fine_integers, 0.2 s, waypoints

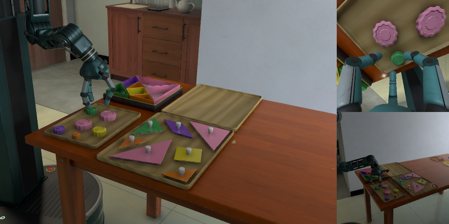R 330 -112 50, 0 0 -100, -96 -29 0, 57, tips 0 -37 152, 32 18 153, -32 18 153. Base. Camera 828 -1194 530, -19 90 -40, 97 23 4
33033,-11222,5039,25202,-18701,11,5727,0,-3701,15245,3192,1843,15256,-3199,1847,15264,0,0,0

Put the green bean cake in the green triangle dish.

33086,-11309,3833,25199,-18706,19,5724,0,-3736,15239,3127,1838,15250,-3136,1843,15258,3,0,-2
